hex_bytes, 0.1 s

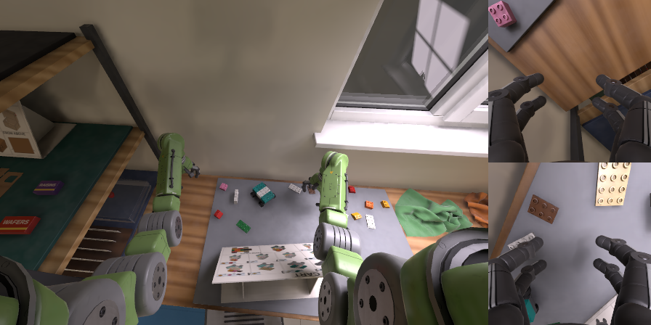R 334 792 418, -1 100 0, 53 0 -85, 70, tips 19 -43 145, 18 43 145, -18 43 145, -18 -43 145. L -274 742 477, -3 100 3, -71 0 -71, 70, tips 19 43 145, 18 -43 145, -18 -42 145, -18 42 145. Base. Camera 875, 0 79 61, 100 0 0

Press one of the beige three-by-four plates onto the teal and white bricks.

8F78B087380080080072080080080080080080080080080080080080080080080080080080071A800800800800800800800800800800800800800800800
